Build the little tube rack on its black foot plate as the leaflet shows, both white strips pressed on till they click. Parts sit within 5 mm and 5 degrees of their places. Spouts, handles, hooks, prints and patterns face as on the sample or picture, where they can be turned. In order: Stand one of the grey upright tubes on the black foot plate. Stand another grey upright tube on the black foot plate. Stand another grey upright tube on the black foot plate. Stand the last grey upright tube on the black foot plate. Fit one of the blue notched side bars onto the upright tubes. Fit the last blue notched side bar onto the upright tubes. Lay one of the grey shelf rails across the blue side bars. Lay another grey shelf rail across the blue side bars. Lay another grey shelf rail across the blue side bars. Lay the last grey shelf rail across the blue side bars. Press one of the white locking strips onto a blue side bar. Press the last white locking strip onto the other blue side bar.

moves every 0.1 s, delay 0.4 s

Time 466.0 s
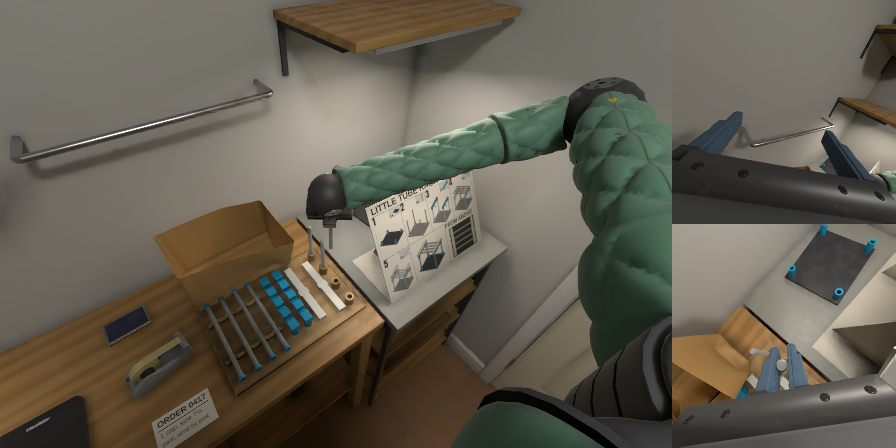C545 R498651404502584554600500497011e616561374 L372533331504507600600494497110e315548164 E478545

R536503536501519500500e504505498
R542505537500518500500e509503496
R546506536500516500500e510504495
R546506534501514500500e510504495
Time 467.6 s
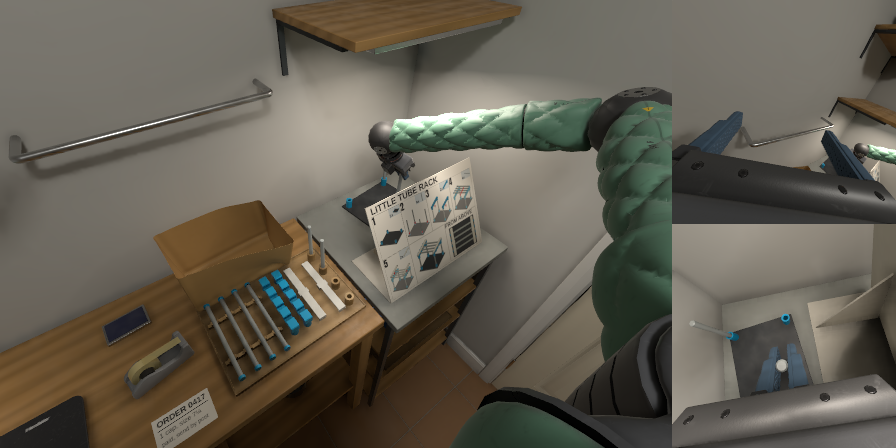C545 R561656462544584532560500420011e626562368 L372533331504507600600494497110e315548164 E478545

R523511513e488510507
R512509506500502500500
R504504501
hold
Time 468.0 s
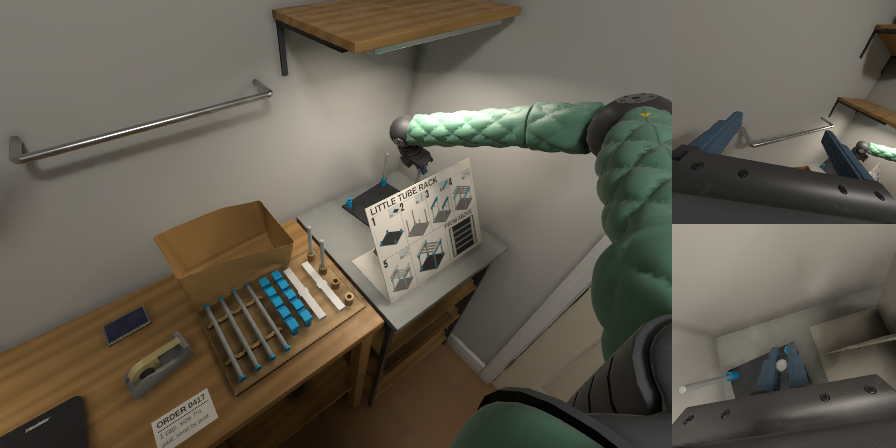C545 R579660474547584526549500413011e627564367 L372533331504507600600494497110e315548164 E478545

hold
hold
R500499499
hold
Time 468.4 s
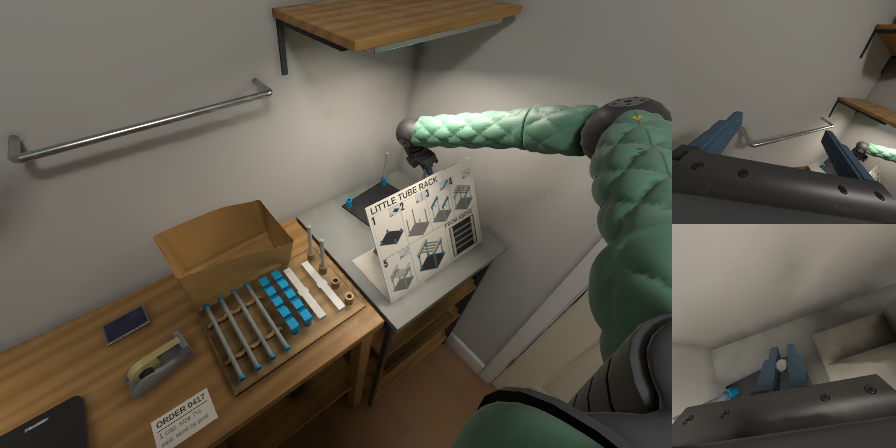C545 R584664477548584525546500411011e625566368 L372533331504507600600494497110e315548164 E478545

R499499499
R498498499
hold
hold
hold
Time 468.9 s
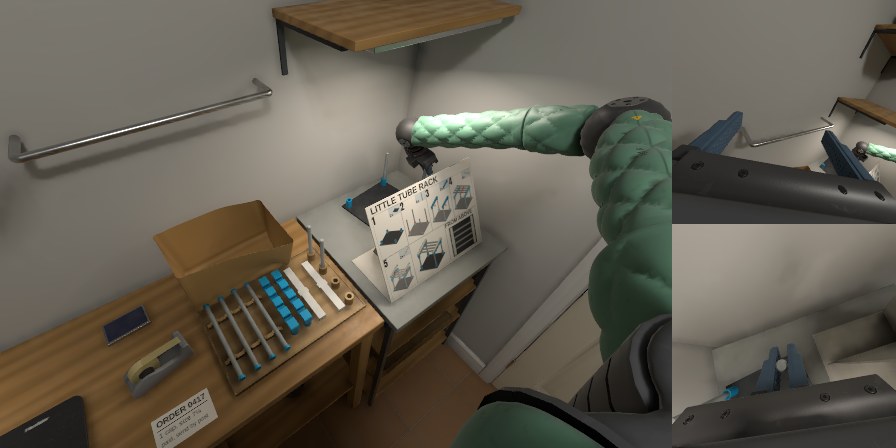C545 R584664477548584525546500411011e625566368 L372533331504507600600494497110e315548164 E478545

R501503498
R501508498500500499500
R501513498
R500514499
R501516499
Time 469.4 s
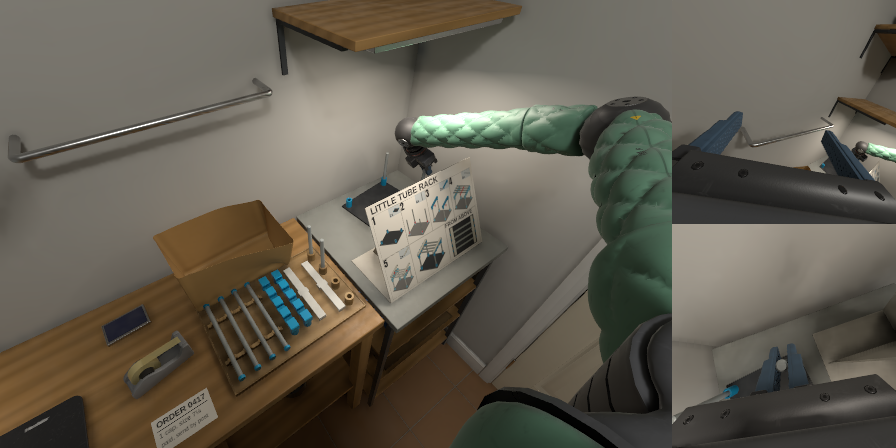C545 R583664477548584525546500411011e625566368 L372533331504507600600494497110e315548164 E478545

R501519499
R502518499
R503515498
R503510498e492504503
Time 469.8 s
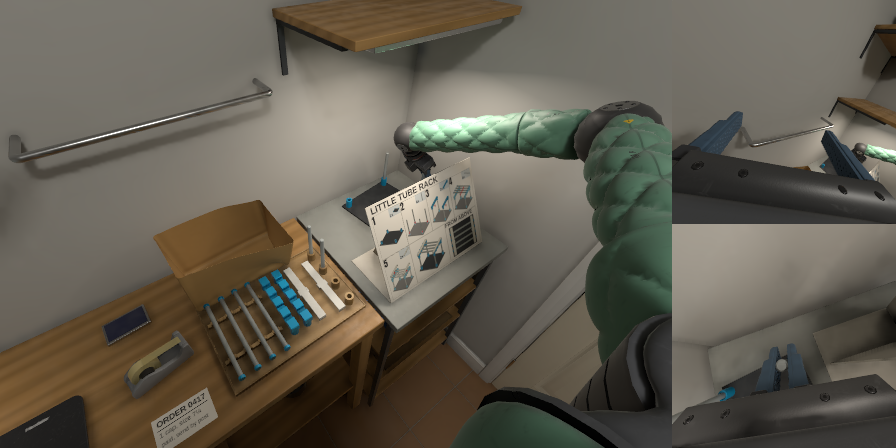C545 R583668477549584525546500411011e624569369 L372533331504507600600494497110e315548164 E478545

hold
hold
hold
R502503499
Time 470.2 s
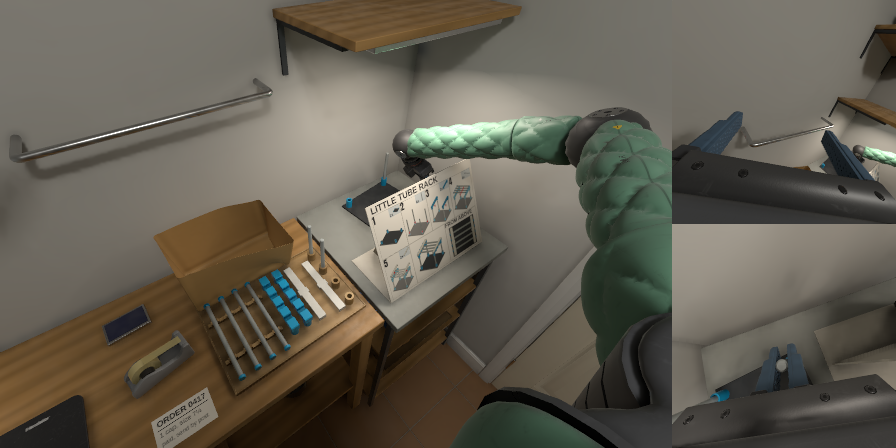C545 R583673477549584525546500411011e622572370 L372533331504507600600494497110e315549165 E478545

R501500499500500500527
R501499499
hold
hold
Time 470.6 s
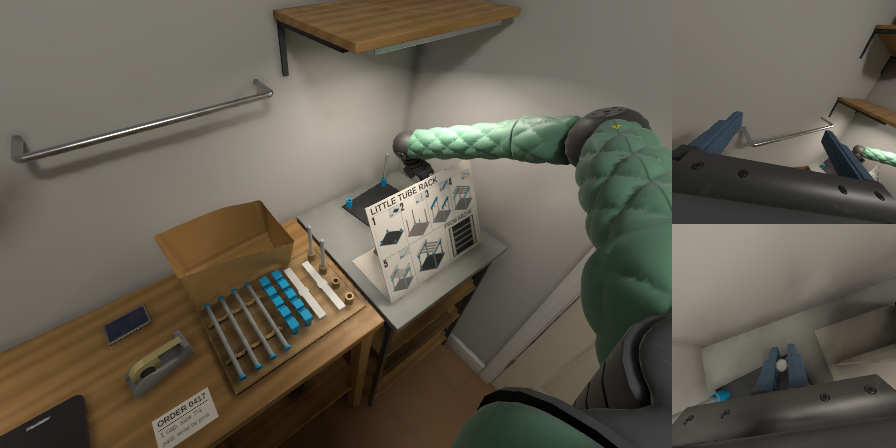C545 R583674478549583526546500411011e622571370 L372533332504507600600494497110e315549165 E478545

R500496498
R499490497
R497482497
R495470496
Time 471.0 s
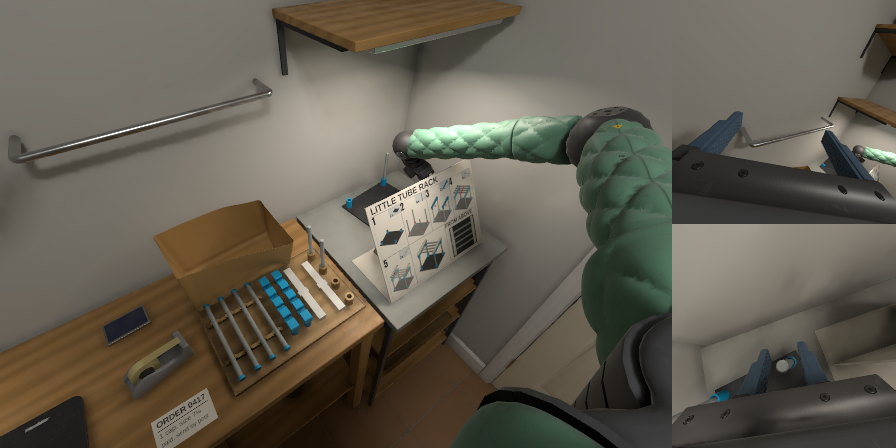C545 R583674477549583525546500411038e622571369 L372533331504507600600494497110e315548164 E478545

R493463495e501485501
R492465494
R490472494500498500500
R485480489499494500500
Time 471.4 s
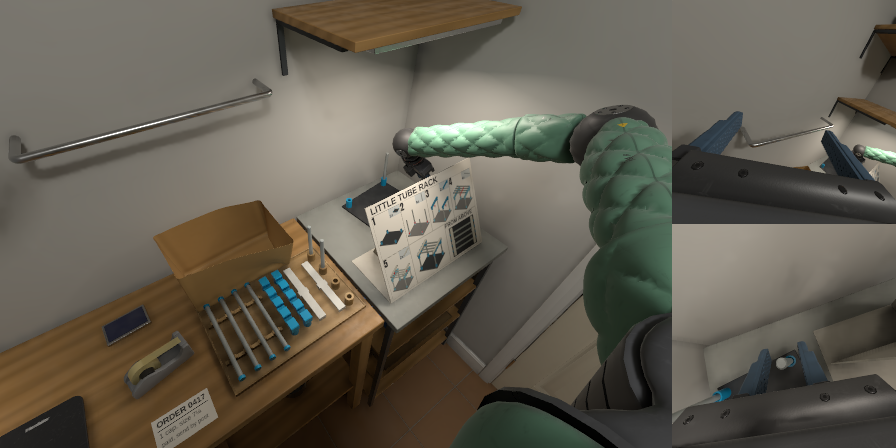C545 R583671476549583526546500411038e623570369 L372533331504507600600494497110e315548164 E478545

R477484483500490500500
R468486477500485500500e504494498
R462487473500482500500e501493500
R459488471500481500500e502494499
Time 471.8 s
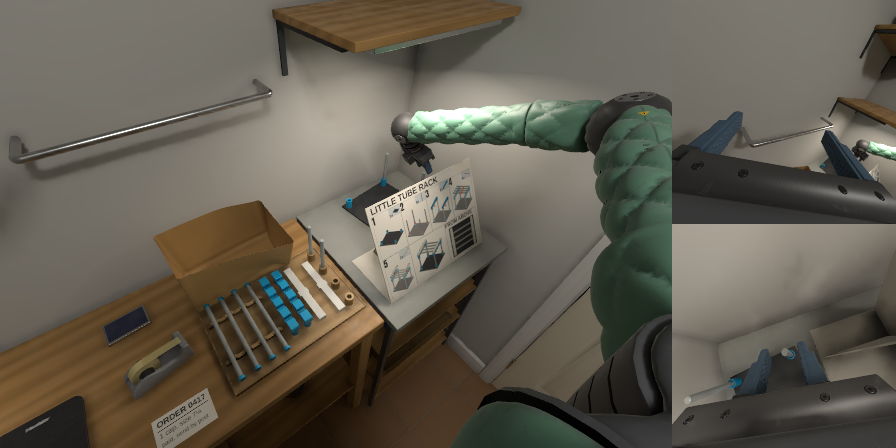C545 R579657474548584526547500412038e626564368 L372533331504507600600494497110e315548164 E478545

R458489470500480500500e499496501
R460491471500481500500e499499501
R459488471500480500500e497498502
R459490470500480500500e497498502
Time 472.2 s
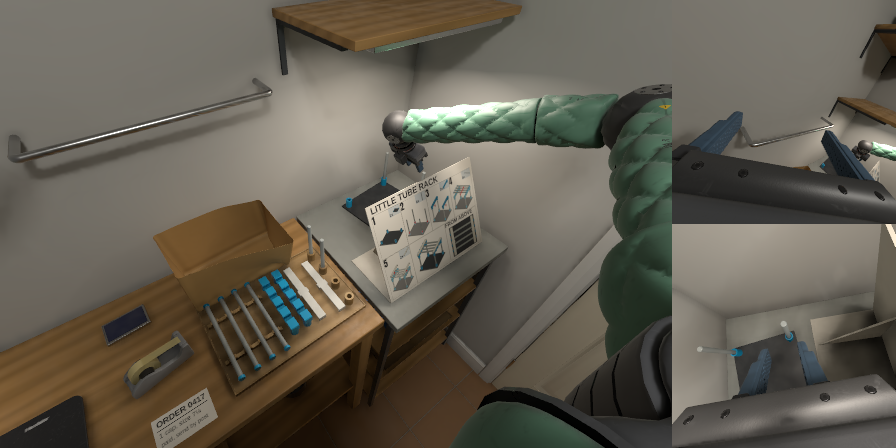C545 R566651466542583535564500423038e630560365 L372533331504507600600494497110e315548164 E478545

R458490469500480500500e496497503
R459491469500481500500e493497505
R459491468500480500500e493497505
R459490468500480501500e492499505
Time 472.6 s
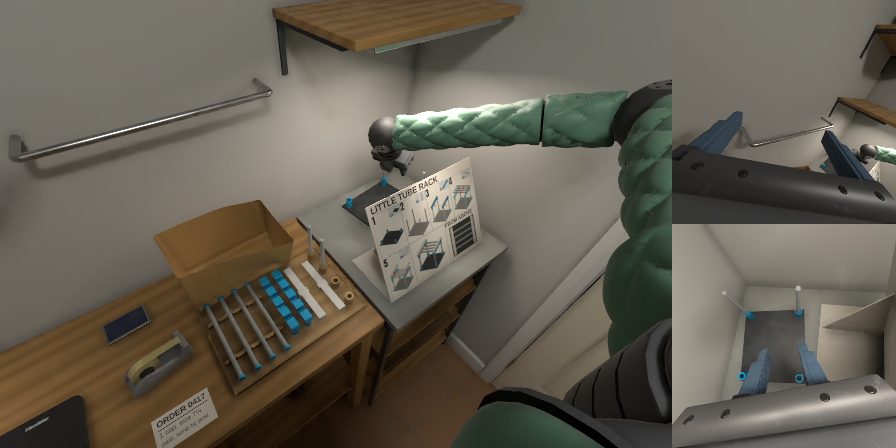C545 R549647454531583546583500445038e633558364 L372533331504507600600494497110e315548164 E478545

R459492467500481501500e491500506
R459493465500481500500e488499508
R460494464500480500500e487500508
R461495462500480500500e487500508
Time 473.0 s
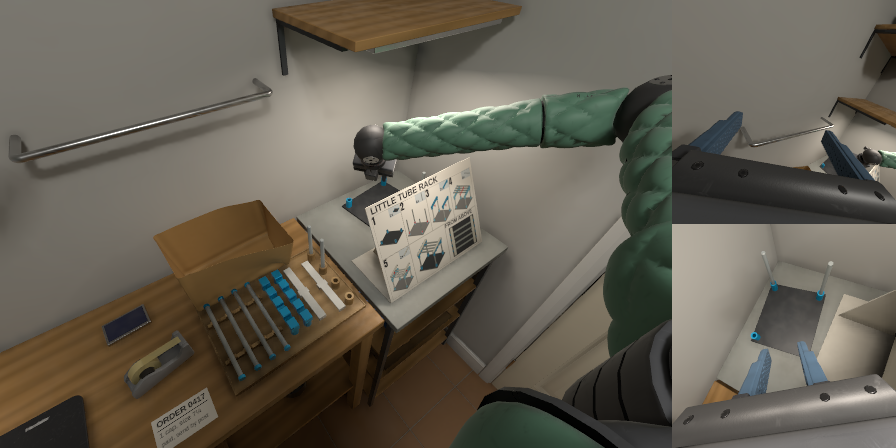C545 R530643441516583553596500471038e632556365 L372533331504507600600494497110e315548164 E478545

R462497460500481500500e486500509
R465504456500481500500e487504508
R469511453500481500500e486507508
R478522454499484501500e488512506
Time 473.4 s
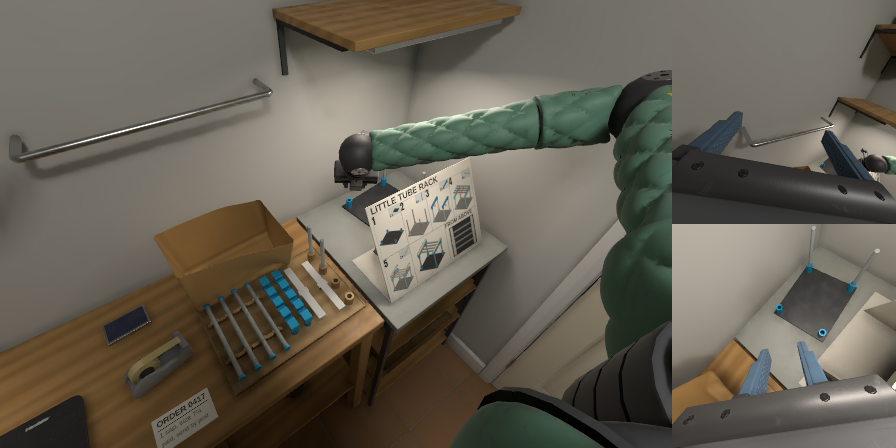C545 R513640427500583556600500499038e629555367 L372533331504507600600494497110e315548164 E478545

R486531457499487501500e491519504
R494532464500490500500e493518503
R499531471500494500500e494519502
R502525479500496500500e496516501
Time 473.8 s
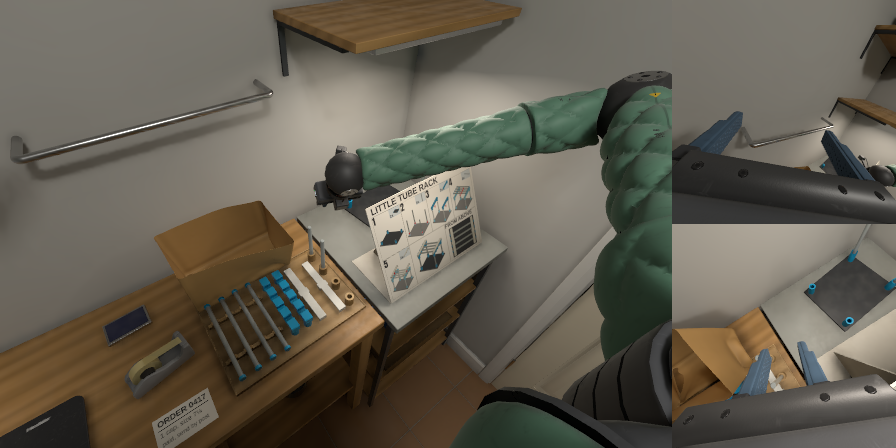C545 R497642409485583554596499527038e625557369 L372533331503507600600494497110e315548164 E478545

R503514489e496509501
R503507494
hold
hold
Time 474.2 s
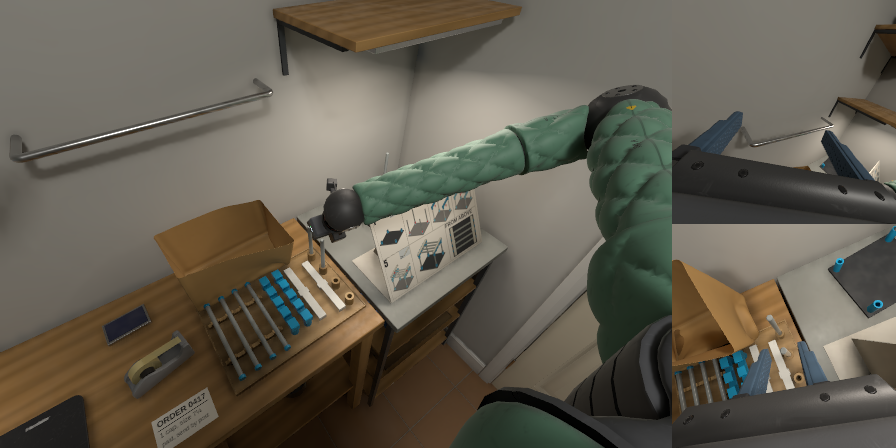C545 R493656394477583551591500541038e623564370 L372533331504507600600494497110e315549165 E478545

R501498500
hold
hold
R502499500
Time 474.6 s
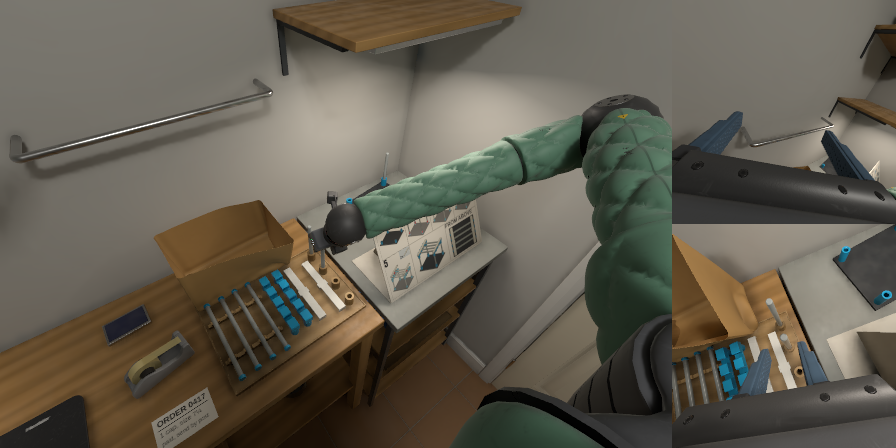C545 R493660390477583551590499543038e623566370 L372533331504507600600494497110e315548165 E478545

R503498500
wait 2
R501499500
hold
R501502501
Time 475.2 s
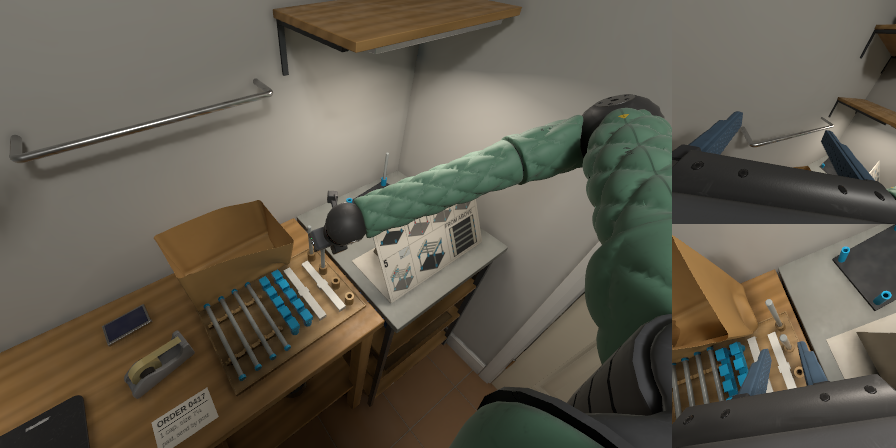C545 R494660391477583551590499543038e623566370 L372533331504507600600494497110e315549165 E478545

R500506504
R497513508
R494520512
R494524513500499501500e485509507
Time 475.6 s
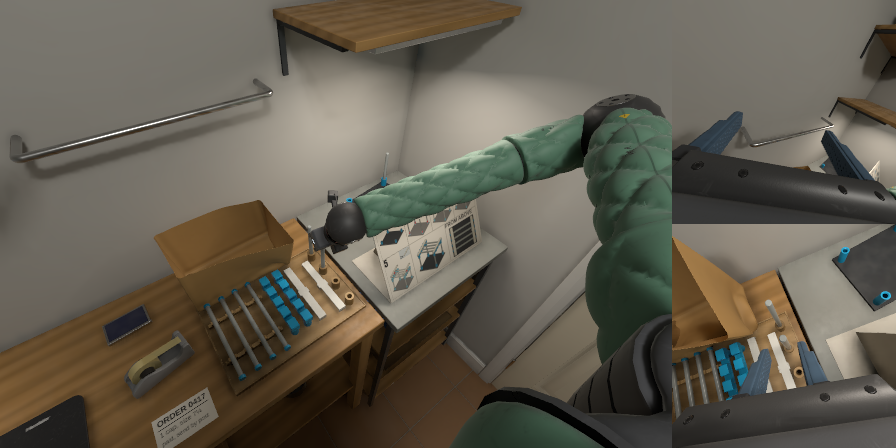C545 R494660391477583551590499543038e623566370 L372533331504507600600494497110e315548165 E478545

R495521513
R496516510
R497511506
R499507503
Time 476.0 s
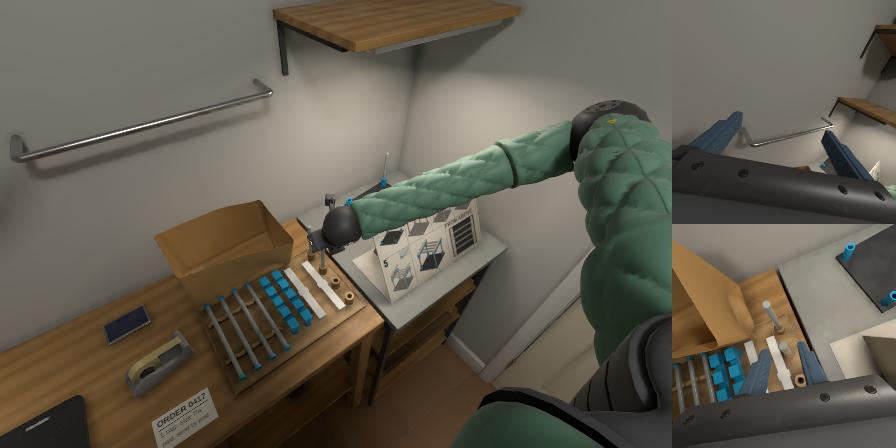C545 R492665394477583551590499543038e621569371 L372533331504507600600494497110e315549165 E478545

R501502502
hold
hold
R501499499500500500462
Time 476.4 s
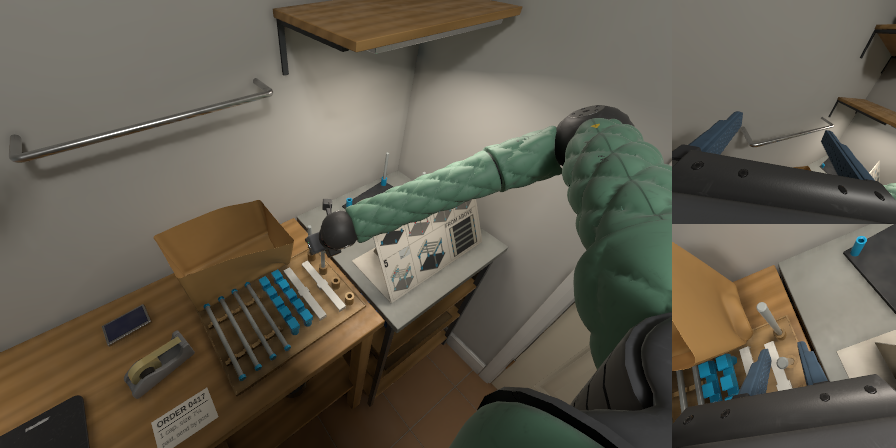C545 R490673399476583550590500543038e617572372 L372533331504507600600494497110e315548164 E478545

hold
hold
hold
hold
hold
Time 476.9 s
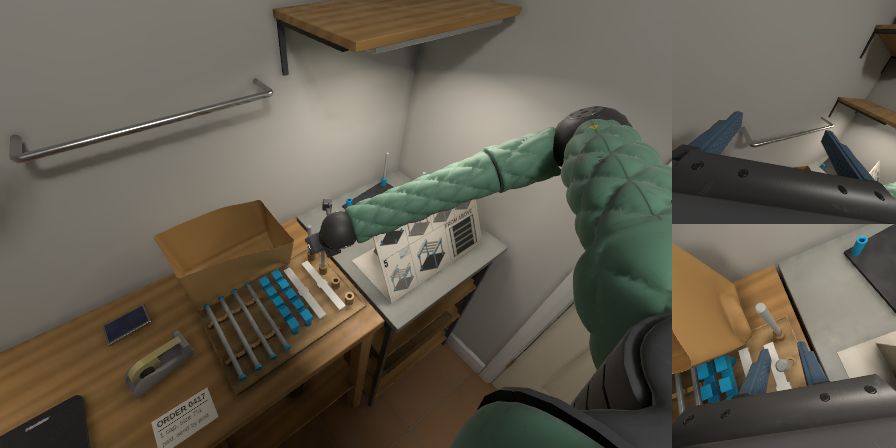C545 R490674400476583551590500543030e617572373 L372533331504507600600494497110e315548165 E478545

R502494500
R501487500
R501479499
R501475499500501500500e500487502
R502477502500504500500e497488503
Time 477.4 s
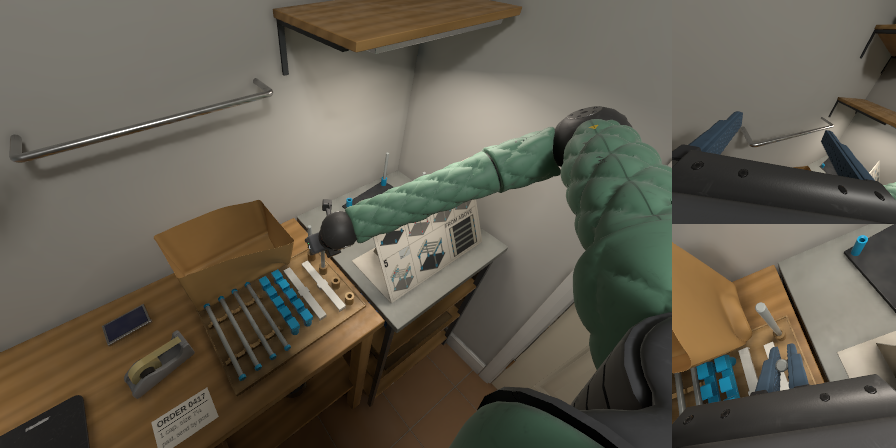C545 R490674399476583551590500543011e617572373 L372533331504507600600494497110e315548165 E478545

R503481506500508500500
R505486511500513500500
R506490515500517500500
R506492516500520500500e484501508
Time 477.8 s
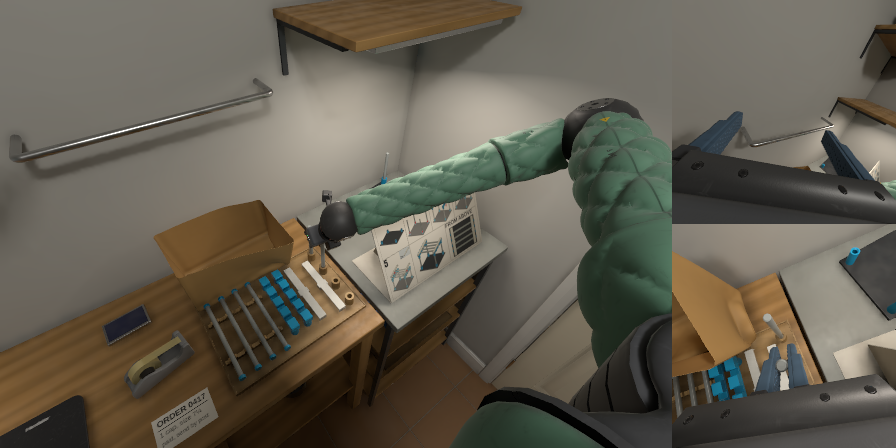C545 R490665400476583551591500542011e618569372 L372533331504507600600494497110e315548164 E478545

R507494515500521500500
R507494516500520500500
R507495515500520500500
R507496515501520500500
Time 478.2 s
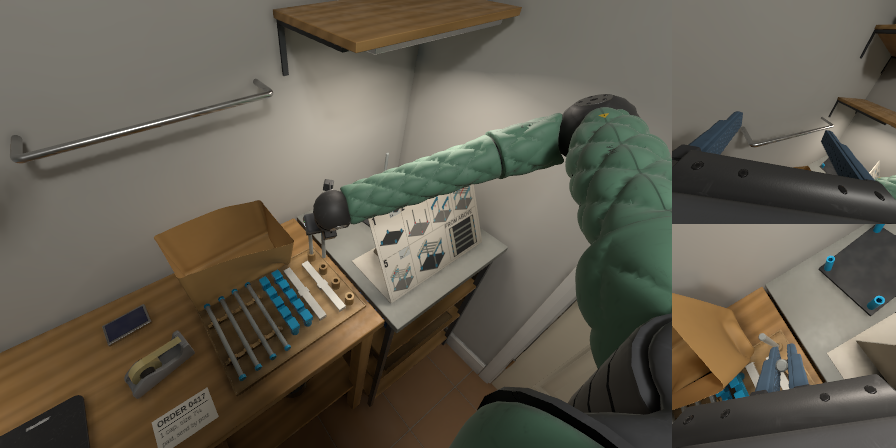C545 R491660405487583554597500523011e617567373 L372533331504507600600494497110e315549165 E478545

R507496514501520500500e480502508
R507496515500520500500e479501508
R506496514500519500500
R508497514500520500500
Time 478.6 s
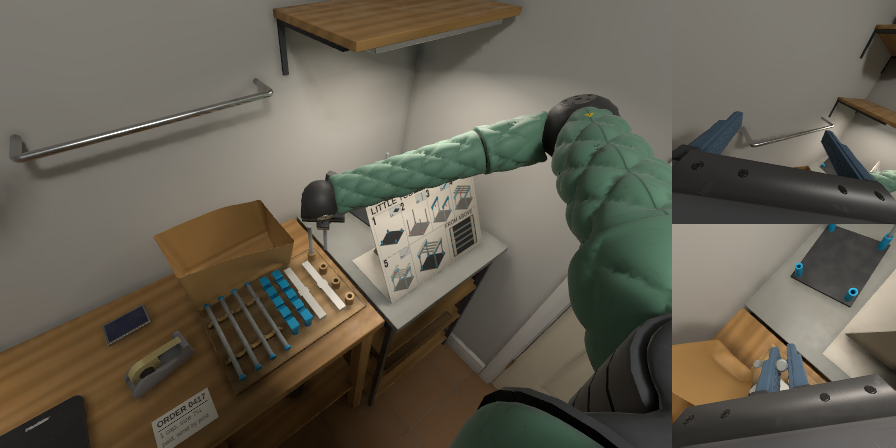C545 R494659411503583555600500493011e611568376 L372533331504507600600494497110e315548164 E478545

R511497515500520500500
R518496518500520500500
R526495521500520500500e497501501
R535495523500520500500e503499499
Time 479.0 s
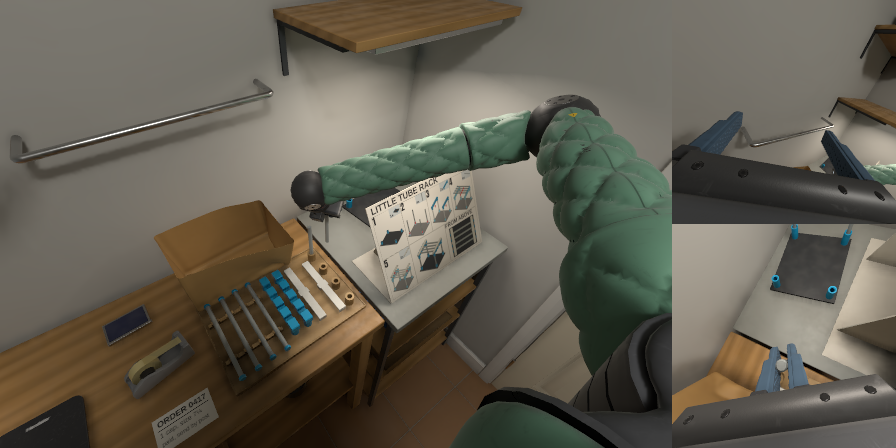C545 R496658417518583553595500468011e605570378 L372533331503507600600494497110e315548164 E478545

R543496524500520500500e510501496
R550499524501519500500e517502493
R554502522501518500500e516502493
R555504520500518500500e517502492
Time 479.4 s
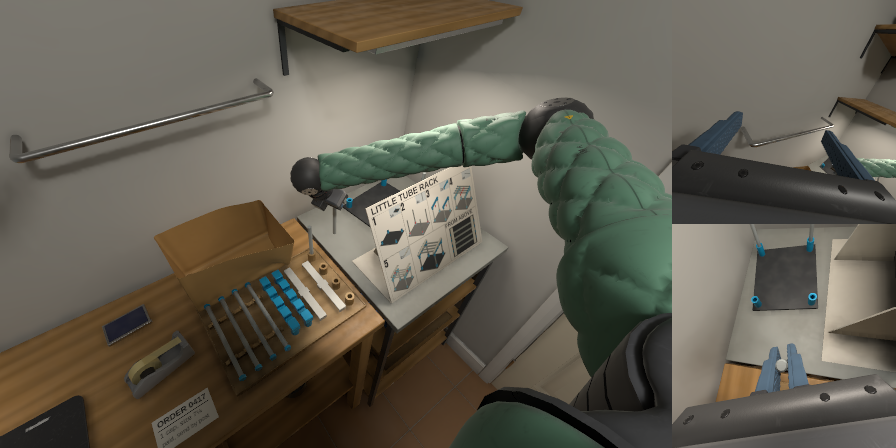C545 R505656426534583544579500439011e604571378 L372533331504507600600494497110e315548164 E478545

R554505518500517500500e516503492
R549507515500515500500e513504493
R542509513500513500500e510506494
R530510509500509500500e504506497
